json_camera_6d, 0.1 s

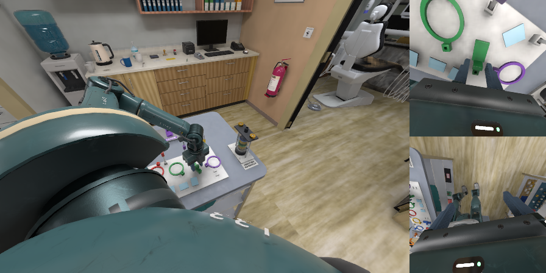R 388 150 113, 0 72 69, 69 50 -52, 110. L -38 142 655, -1 72 69, 79 -42 45, 35. Base. Head 46 44. Camera 595, 0 -72 -69
{"right": {"position": [0.388, 0.150, 0.113], "rotation": [0.725, -0.478, 0.496, 0.689, 0.503, -0.522], "gripper": 0.110}, "left": {"position": [-0.038, 0.142, 0.655], "rotation": [-0.614, -0.549, 0.567, 0.789, -0.422, 0.446], "gripper": 0.035}, "base": [0.000, 0.000, 0.000], "head": [0.811, 0.767]}

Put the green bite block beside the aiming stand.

{"right": {"position": [0.388, 0.150, 0.113], "rotation": [0.725, -0.478, 0.496, 0.689, 0.503, -0.522], "gripper": 0.110}, "left": {"position": [-0.038, 0.142, 0.655], "rotation": [-0.614, -0.549, 0.567, 0.789, -0.422, 0.446], "gripper": 0.014}, "base": [0.000, 0.000, 0.000], "head": [0.811, 0.767]}
